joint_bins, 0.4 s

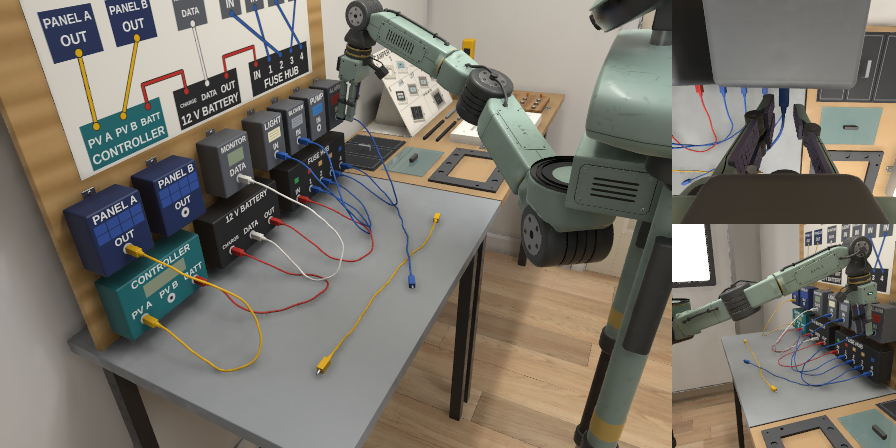R joints 56 109 -78 43 97 -100 -10, 818 -354 217, 22 0 -97, 1 -100 0, 24. Torso joints 591. Base. Camera 174 795 648, 45 -73 -51, -87 -49 -6

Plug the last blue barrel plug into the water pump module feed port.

176 132 145 187 149 120 119 51 128 128 128 128
